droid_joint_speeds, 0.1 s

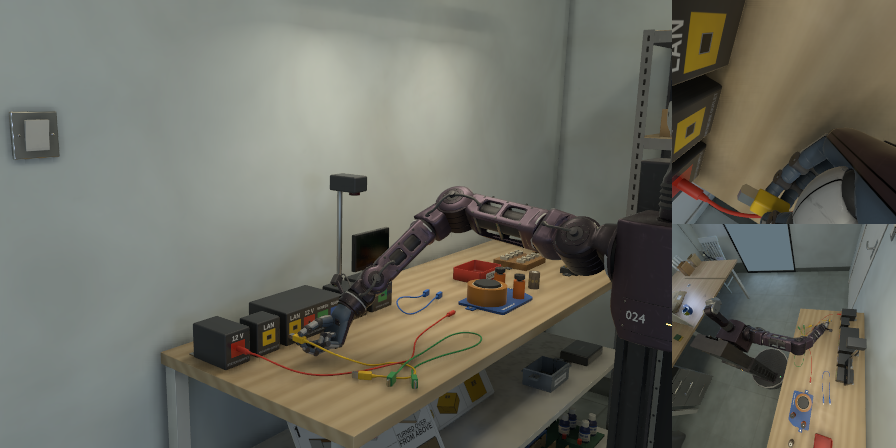R joints 38 102 -75 90 -46 4 -36, 423 -597 61, 98 -19 -3, -3 0 -100, 8, tips 12 29 105, 20 49 106, 5 50 105, -9 36 47, -18 35 42. Torso joints 572. Base. Camera 1312 395 574, -69 -70 -20, -71 70 1

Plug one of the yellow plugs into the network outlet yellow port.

[0.78, -0.13, -0.55, -0.38, 0.22, 0.41, -0.31, 1.00, 0.000, 0.000, 0.000, 0.000, 0.000, 0.000, 0.000, 0.000, 0.000, 0.000, 0.000, 0.000, 0.000, 0.000, 0.000, -0.001, 0.000, 0.000, 0.00]
